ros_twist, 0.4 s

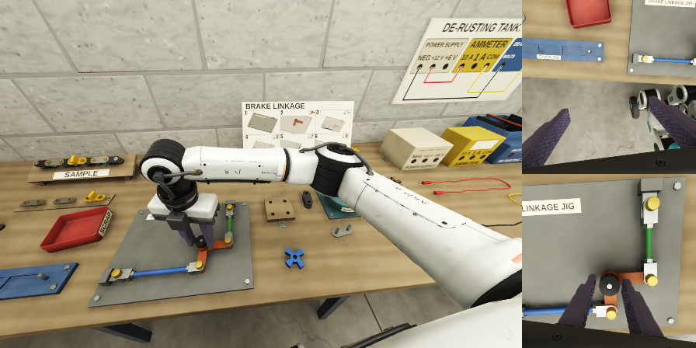R 421 57 829, 0 0 -100, -39 -92 0, 42. L 340 380 1057, 0 0 -100, 0 -100 0, 128. Base. Camera 151 -25 1260, 73 -22 -65, -29 -96 0

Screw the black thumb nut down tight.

right_twist: {linear: {x: 0.000, y: 0.000, z: -0.001}, angular: {x: 0.00, y: 0.00, z: 2.14}}
right_gripper: {position: 0.042}
left_twist: {linear: {x: 0.000, y: 0.000, z: 0.000}, angular: {x: 0.00, y: 0.00, z: 0.00}}
left_gripper: {position: 0.128}
cmd_vel: {linear: {x: 0.000, y: 0.000}, angular: {z: 0.000}}
